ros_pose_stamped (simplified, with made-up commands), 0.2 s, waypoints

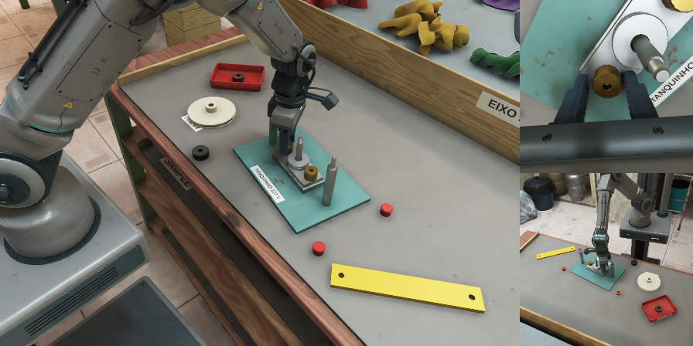R 552 -127 65, 0 0 -100, -90 -43 -1, 37. Base. Camera 15 -579 661, 50 51 -70, 71 -70 0
pose: {position: {x: 0.5523, y: -0.1269, z: 0.0652}, orientation: {x: -0.846, y: 0.533, z: -0.001, w: 0.003}}
gripper: {position: 0.0370}
base: {forward: 0.0000, left: 0.0000, turn_left: 0.000}

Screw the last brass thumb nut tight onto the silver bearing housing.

pose: {position: {x: 0.5522, y: -0.1270, z: 0.0630}, orientation: {x: -0.845, y: 0.534, z: -0.001, w: 0.003}}
